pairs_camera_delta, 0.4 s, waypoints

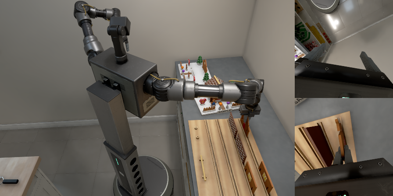R 633 142 1369, 10 73 67, 99 -5 -9, 7. L -203 -412 1755, 10 73 67, -76 -38 53, 110. Base. Camera 1189, -10 -73 -67

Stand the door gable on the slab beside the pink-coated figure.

R: position x=+0 y=-3 z=-2 rotation rx=+0.0 ry=+0.1 rz=-0.1 grip=-3 | L: position x=+0 y=+0 z=+0 | base forward=+0 left=+0 turn_left=+0.0
